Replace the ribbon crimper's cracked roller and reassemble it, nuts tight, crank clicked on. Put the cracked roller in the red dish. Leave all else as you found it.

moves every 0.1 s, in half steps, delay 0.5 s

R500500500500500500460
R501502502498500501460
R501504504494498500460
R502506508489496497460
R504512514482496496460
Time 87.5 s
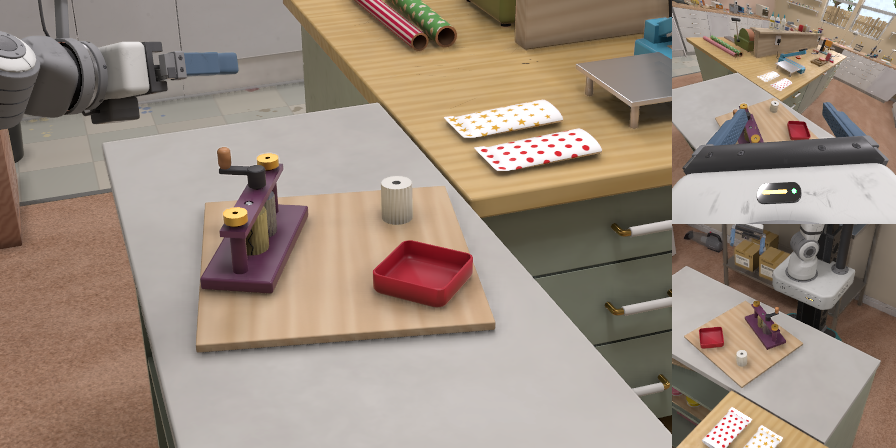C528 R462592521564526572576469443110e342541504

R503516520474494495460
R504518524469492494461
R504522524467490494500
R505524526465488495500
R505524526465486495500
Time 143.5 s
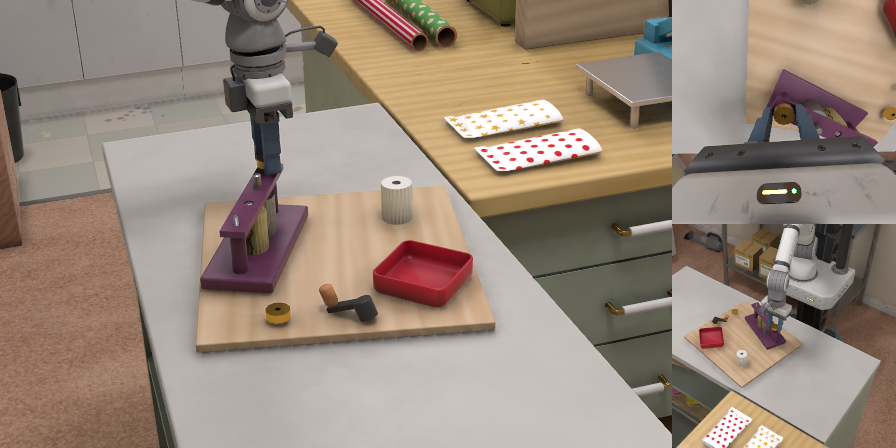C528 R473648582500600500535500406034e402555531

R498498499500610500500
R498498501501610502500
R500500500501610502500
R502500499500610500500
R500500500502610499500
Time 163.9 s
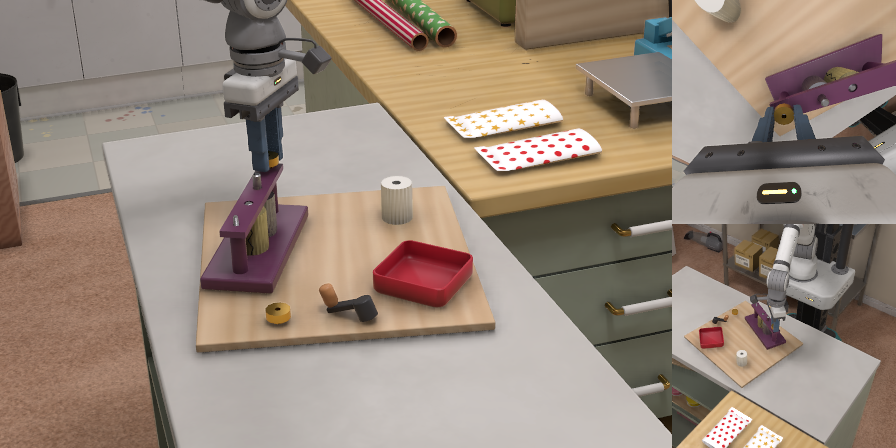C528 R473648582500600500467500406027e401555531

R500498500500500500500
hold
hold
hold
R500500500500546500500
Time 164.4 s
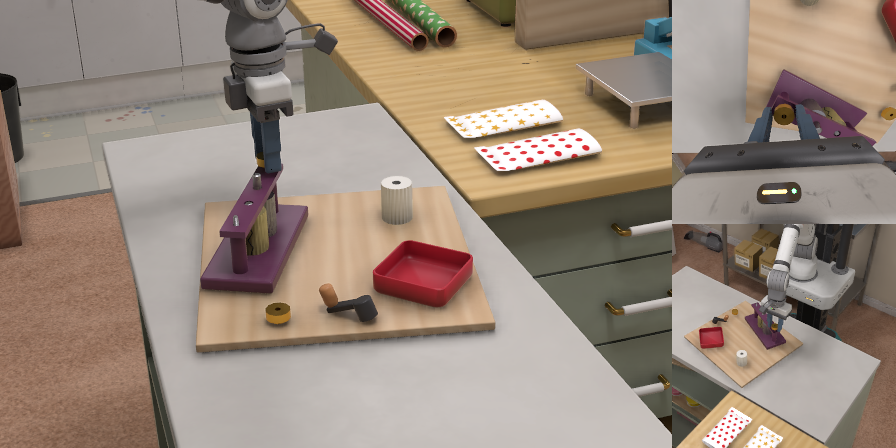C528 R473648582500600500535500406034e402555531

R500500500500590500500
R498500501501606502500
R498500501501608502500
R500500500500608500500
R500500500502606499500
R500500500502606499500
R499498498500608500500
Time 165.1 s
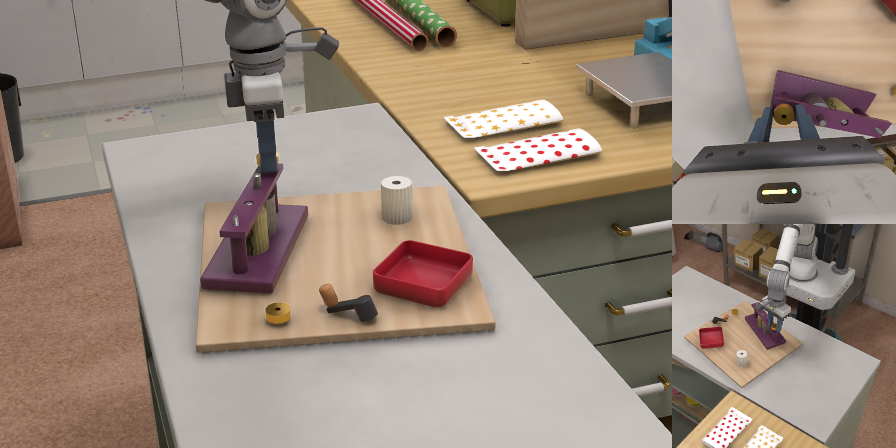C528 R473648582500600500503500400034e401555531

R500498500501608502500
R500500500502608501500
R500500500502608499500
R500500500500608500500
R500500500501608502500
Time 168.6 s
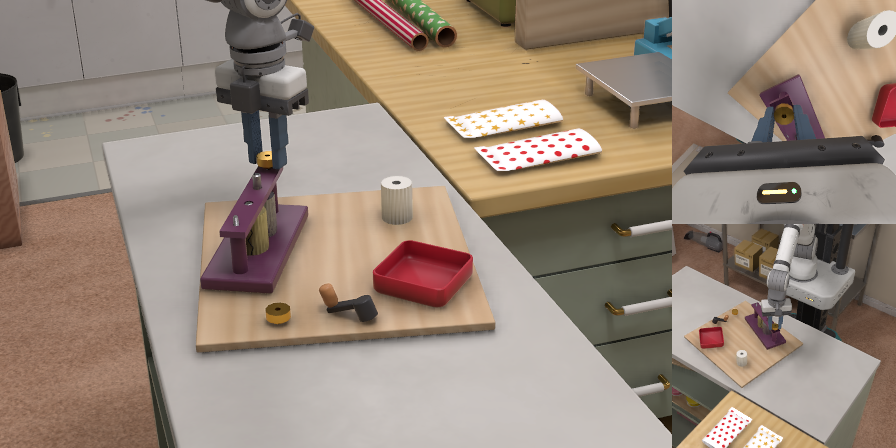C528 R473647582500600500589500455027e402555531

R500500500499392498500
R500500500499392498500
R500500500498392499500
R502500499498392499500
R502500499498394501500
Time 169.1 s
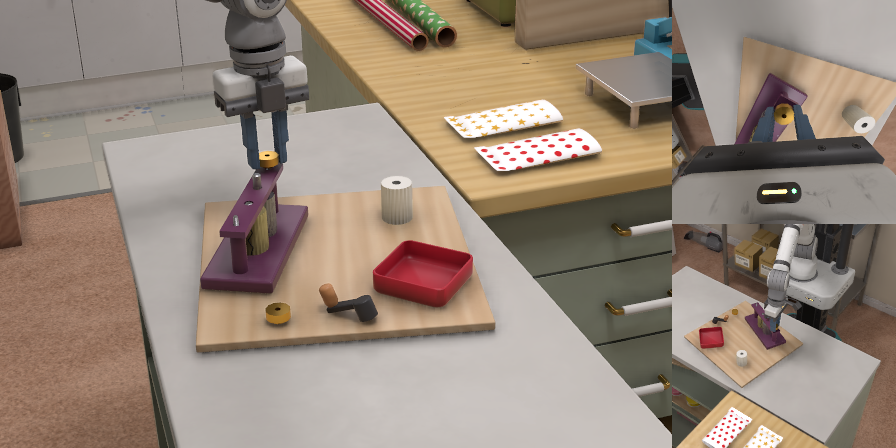C528 R473647582500600500586500551027e402555531

R500500500498394501500
R500500500499392498500
R500500500499392498500
R500500500498392499500
R500500500498392499500
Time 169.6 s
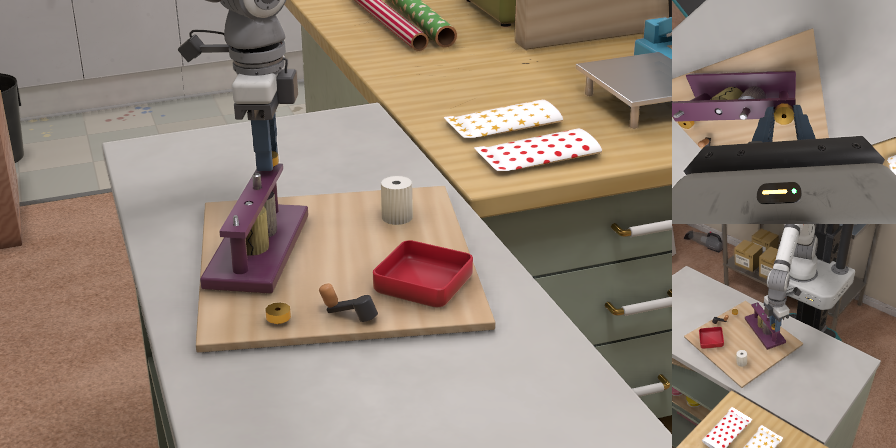C528 R473647582500600500502500600027e401555531

R500500500498392499500
R501500502499392498500
R501500502499392498500
R500500500499394498500
R500500500499394498500
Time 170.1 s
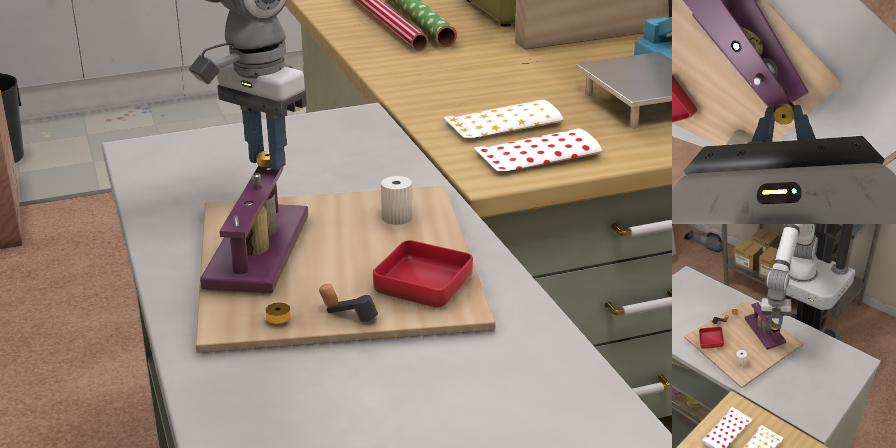C528 R473647582500600500422500563027e401555531

R500500500499392498500
R500500500498392499500
R500500500498392499500
R500500500500392500500
R500500500500392500500
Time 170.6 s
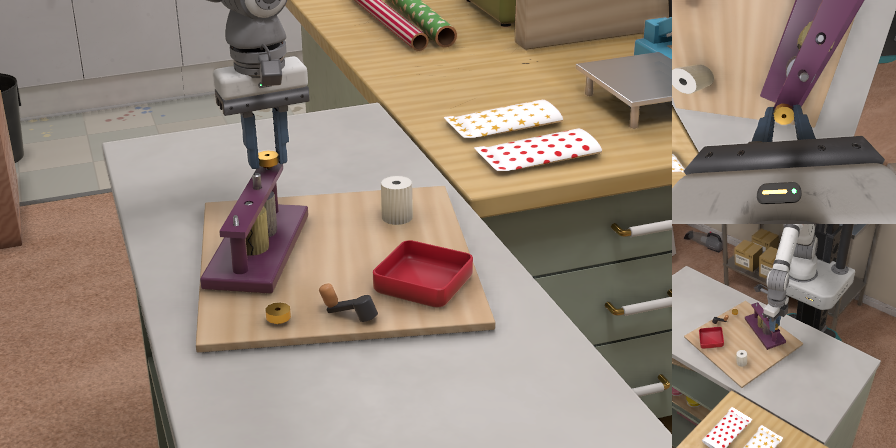C528 R473647582500600500409500458027e401555531

R500500500499400498510
R498500501499438498507
R498500501500478500500
R500500500
hold
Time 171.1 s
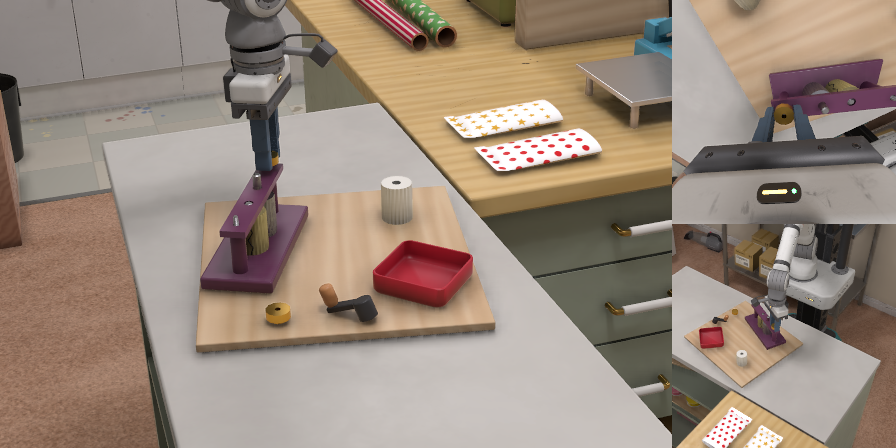C528 R473647582500600500488500401027e402555531

hold
hold
hold
R500500500500546500500
R500500500500592500500
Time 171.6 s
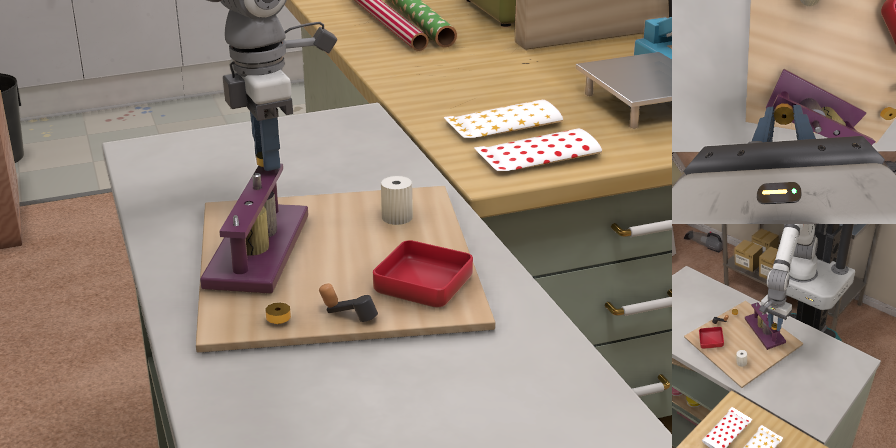C528 R473647582500600500536500407029e401555531

R500498500500606500500
R500498500501608502500
R500500500502608501500
R500500500502608499500
R498500499500608500500
R498500499501610502500
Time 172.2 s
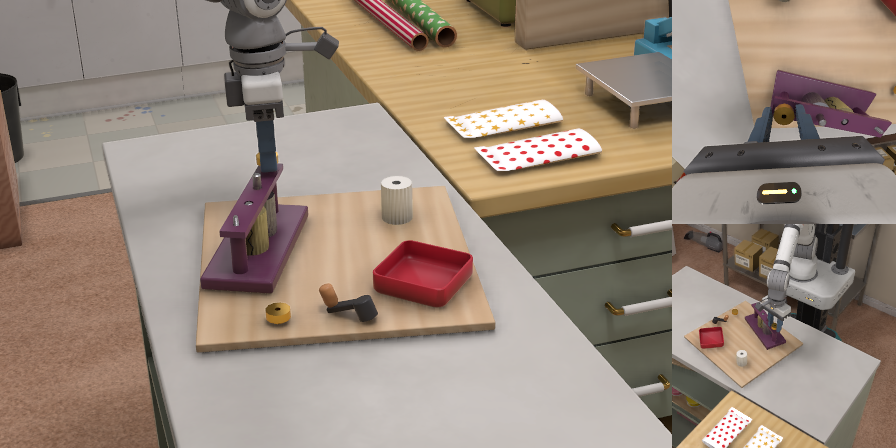C528 R473647582500600500512500401034e401555531

R500500500501610502500
R502498499502608499500
R500500500502608499500
R500500500500608500500
R500500500501608502500
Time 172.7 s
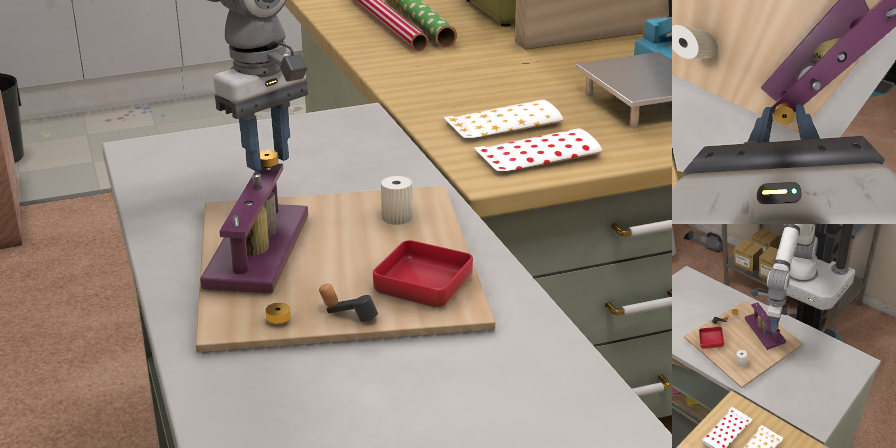C528 R473647582500600500422500437034e401555531

R500500500502608501500
R499498498502608499500
R500498500500602500500
R499500502500564500500
R500500500500522500500
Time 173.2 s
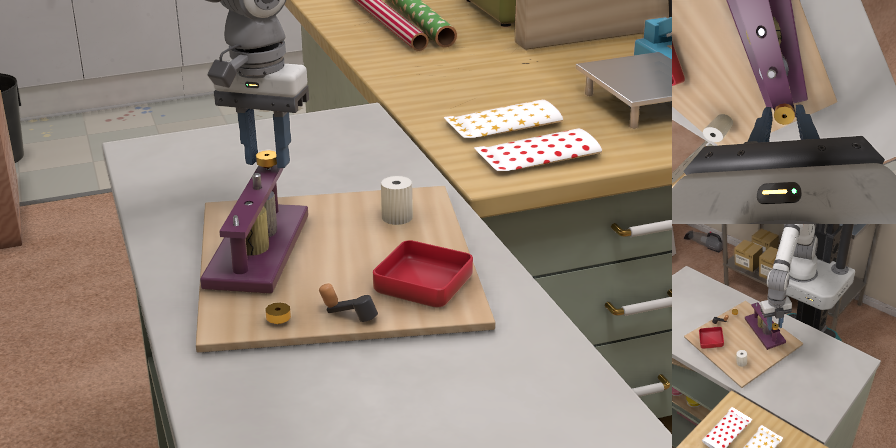C528 R473647582500600500410500544034e401555531

hold
R500500500500500500491
hold
hold
hold
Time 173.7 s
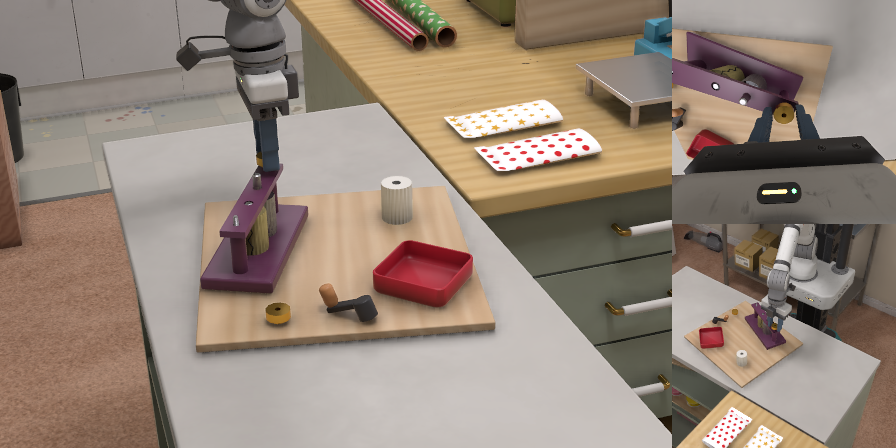C528 R473647582500600500477500597034e401555531

R500498500500492500500
R500498500500458500495
R500500500500422500500
R499500498500404500500
R499500498498400501500
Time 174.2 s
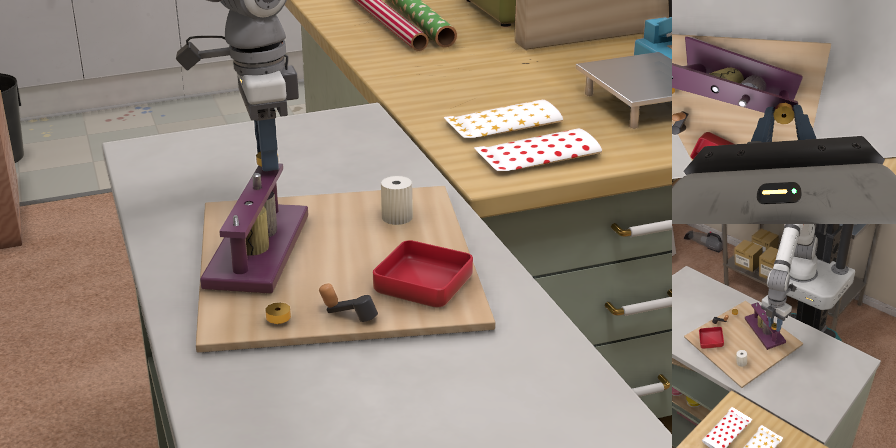C528 R473647582500600500478500598028e401555531

R500498500498400499500
R500496500499400498500
R499494498500400500500
R499496498498408501500
R500498500498444501500
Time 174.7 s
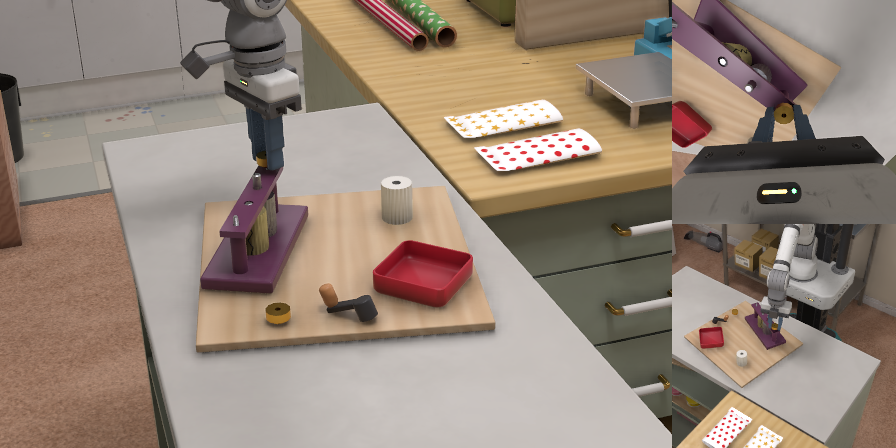C528 R473647582500600500442500581027e401555531

R500498500500480500500
hold
hold
R500486500
R500474500500504500500
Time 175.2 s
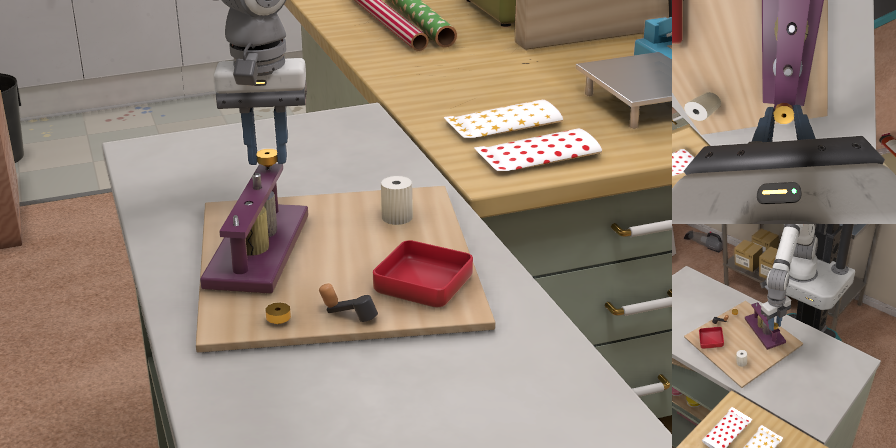C528 R473647582500600500400500501027e401555531

R510476508500506500500
R525488518500508500500
R548512535500510500500
R566534545500512500500
R570556548500512500500
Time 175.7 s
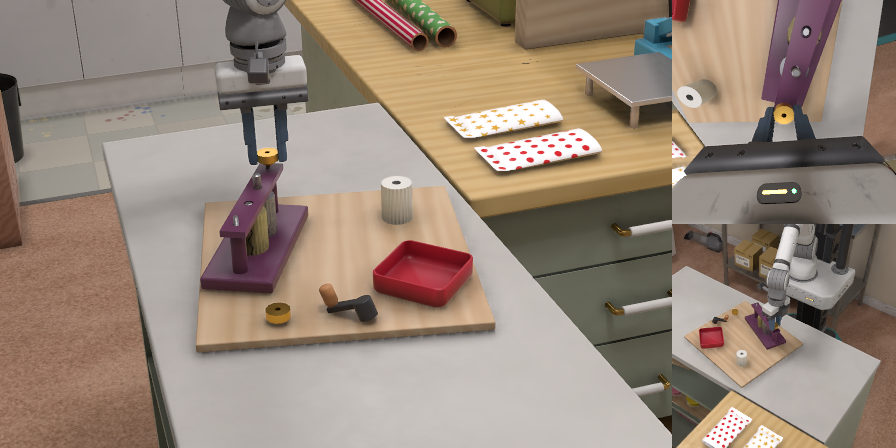C528 R473646582500600500401500484027e401555531

R563570543499510498500
R544578532499510498500
R526578520502508499500
R512562507502506499500
R502540501
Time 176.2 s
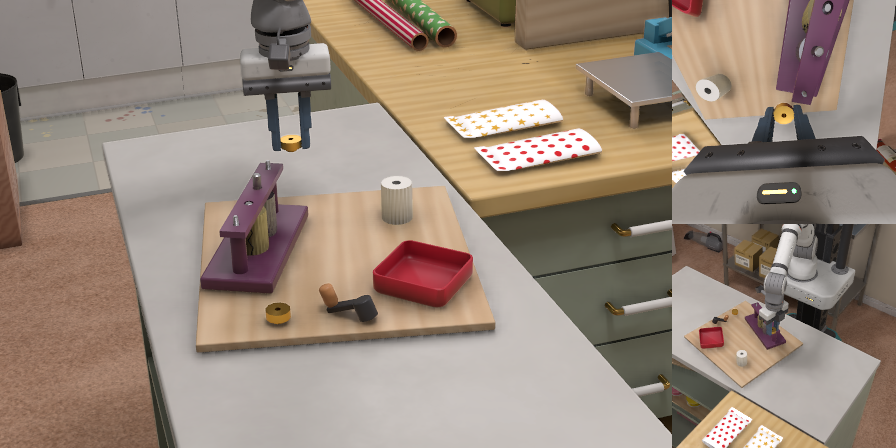C528 R483646589499600500400499493027e409562536

R498522501499502498500
R500514500
hold
hold
hold
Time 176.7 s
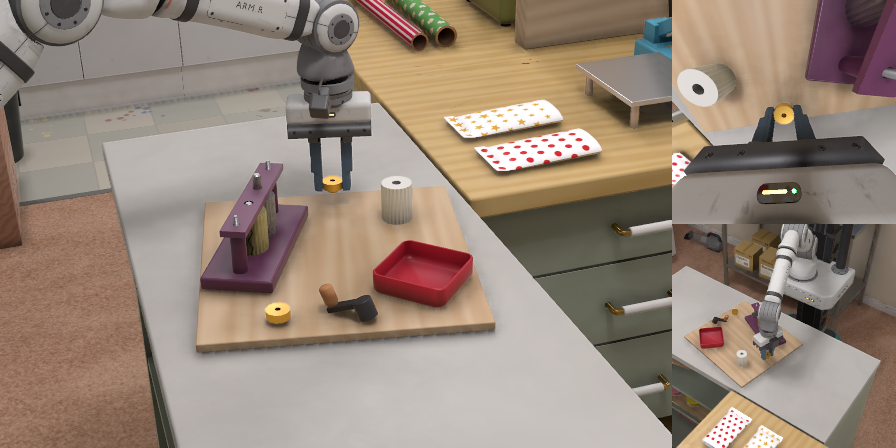C528 R493665596499600500400499501027e421576545

R498500501500500500514
hold
hold
hold
R499498498
hold
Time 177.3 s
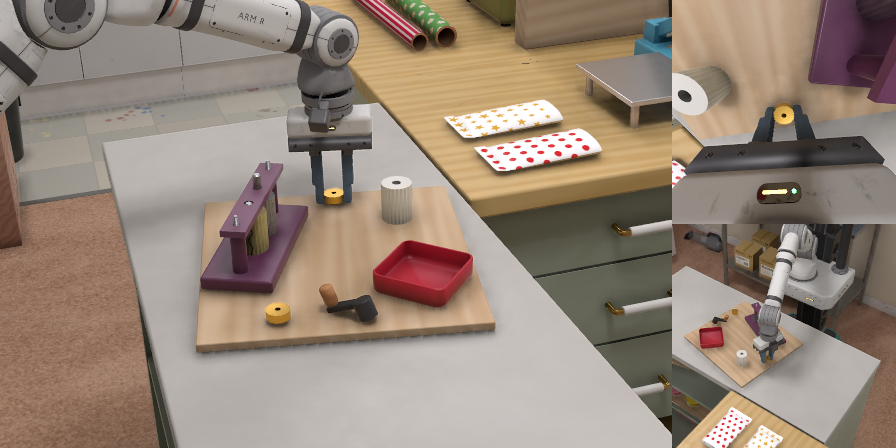C528 R493669596500600500400500502027e422577545

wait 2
R500486500
R500468500500502500500
R497442495500504500500
R490426486500506500505
R475418467500506500500
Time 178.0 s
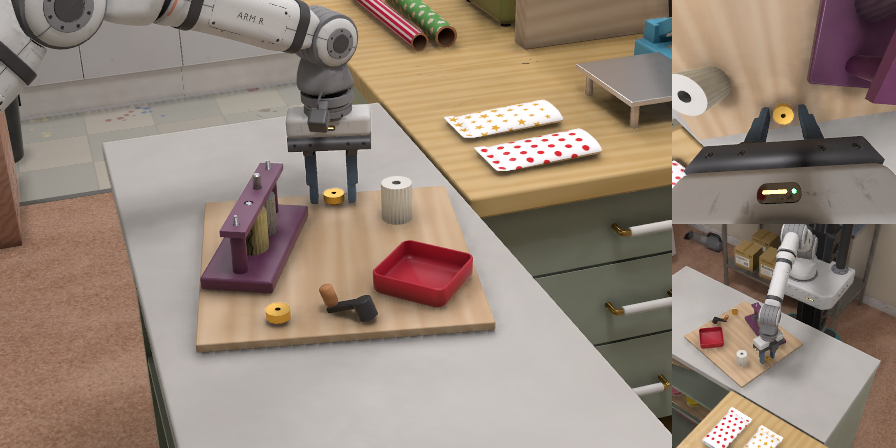C528 R493669596500600500400500502041e421577545

R462422448500508500500
R454432434500510500500
R448446427501510502500
R445468424501510502500
R444488420500510500500
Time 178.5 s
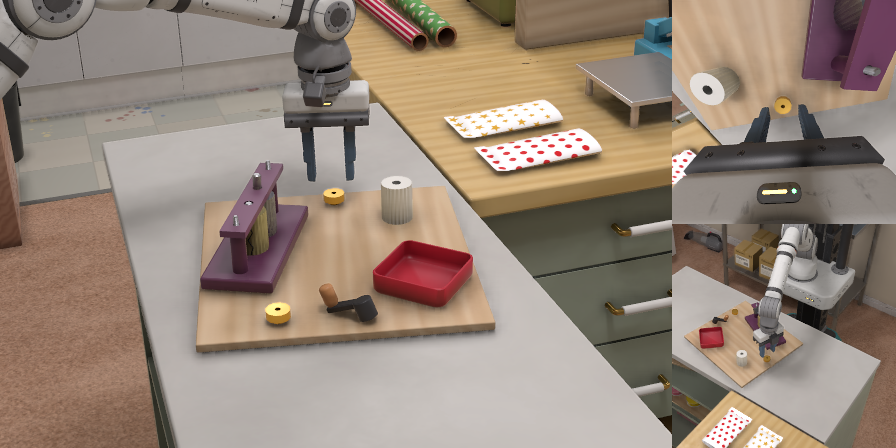C528 R492658595500600500400500505041e419573543

R447502423498508501500
R452512434
R470522458500504500500
R486526479
R496518493
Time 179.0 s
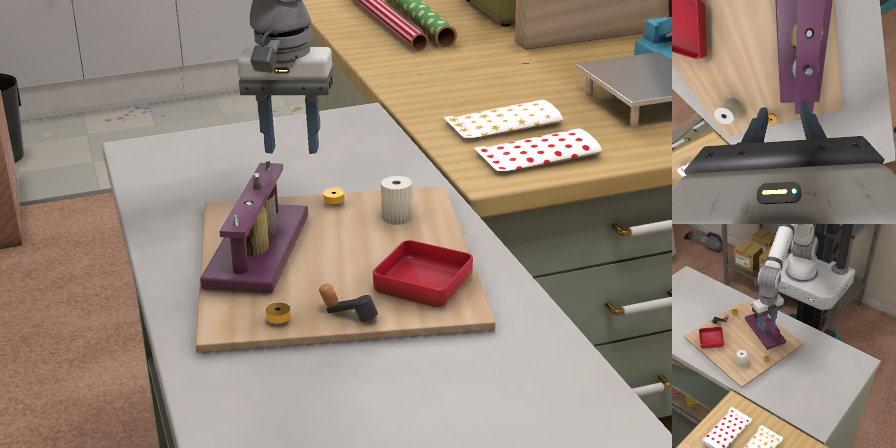C528 R480642577500600500401500513046e404556529

hold
hold
hold
R500508500
R498518501
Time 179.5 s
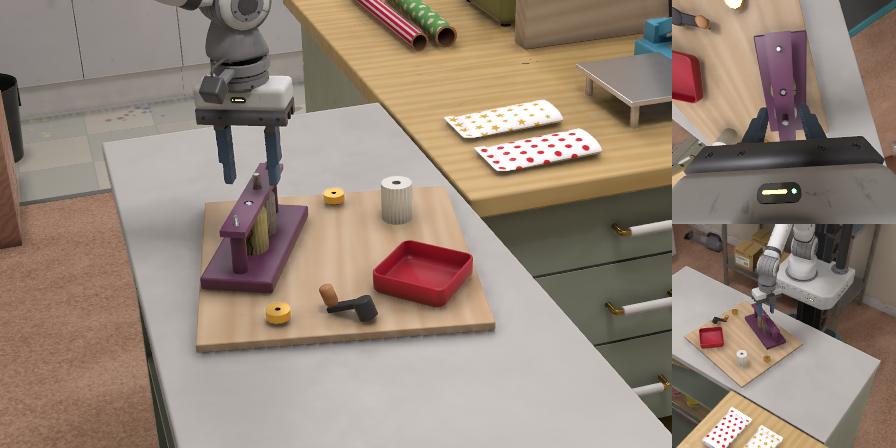C528 R469645563501600500402500518046e394549520

R498520501
R500518500
R500512500
R500504500499502502500
hold
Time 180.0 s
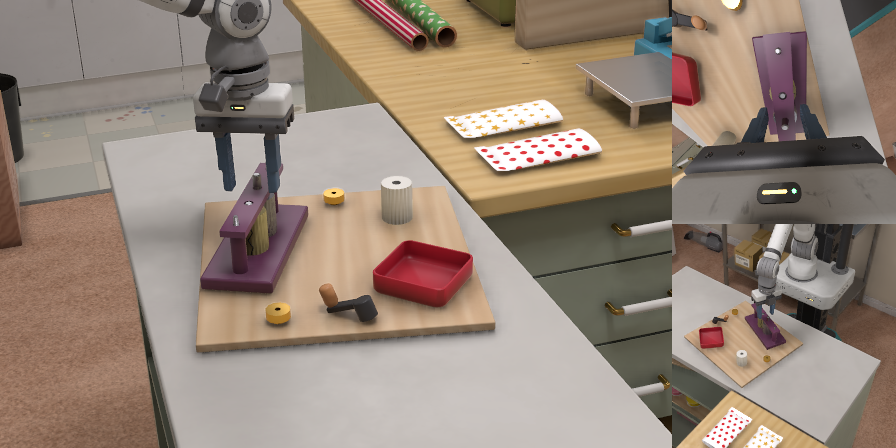C528 R469647563500600500402500518046e395549520

R500500500500500500480
hold
hold
hold
hold
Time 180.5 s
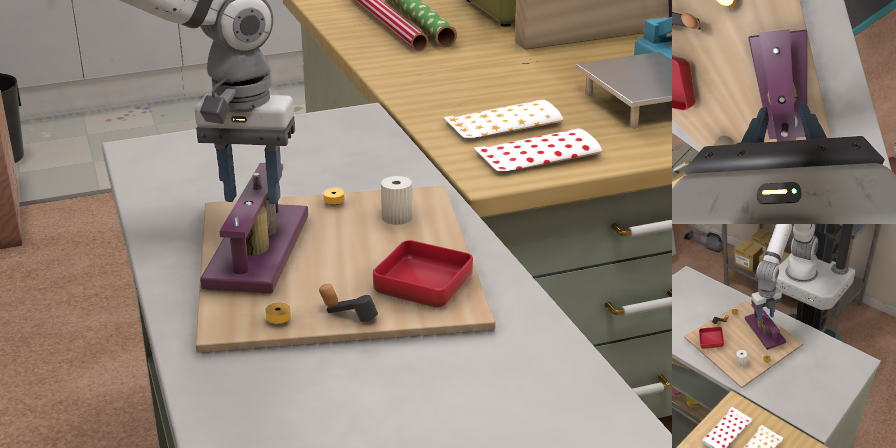C528 R469651563499600500402500519046e396550521

hold
hold
R499500498500500500492
hold
hold
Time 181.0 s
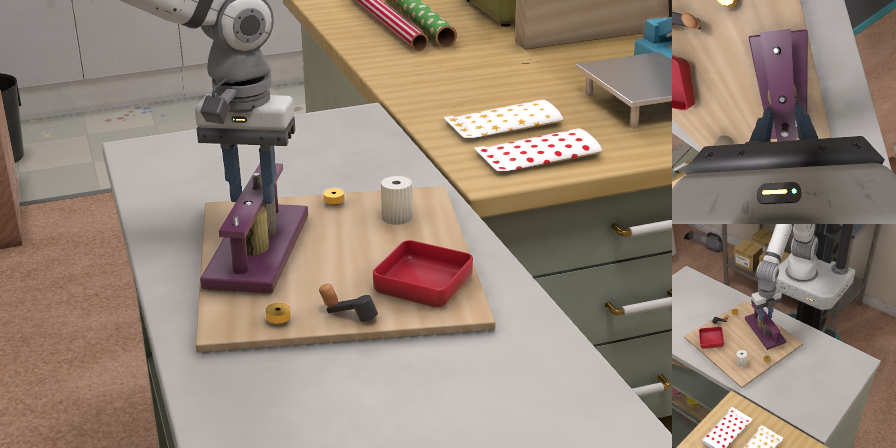C528 R469651563500600500402500519031e396550521

R500500500
R500498500
R500486500
R500472500
R500460500
R502456499
R512462497
R527476493
R552510486
R574544483
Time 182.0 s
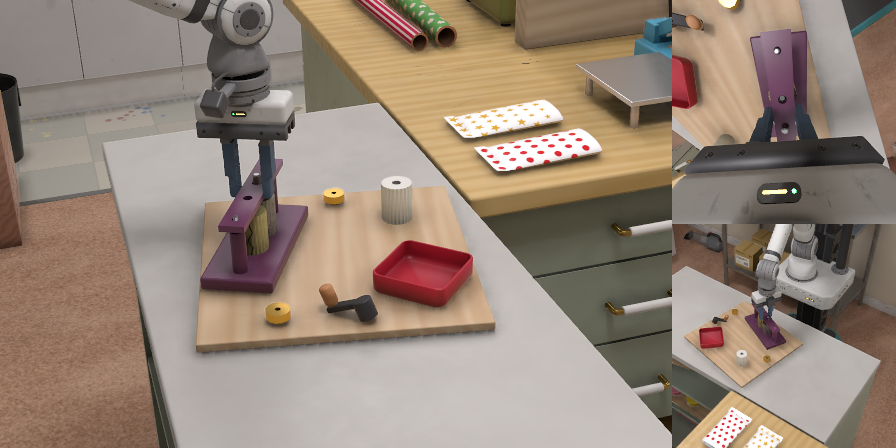C528 R469648563500600500402500519031e395549521

R582566481
R578572482
R557578487499498498500
R535582493
R516564498
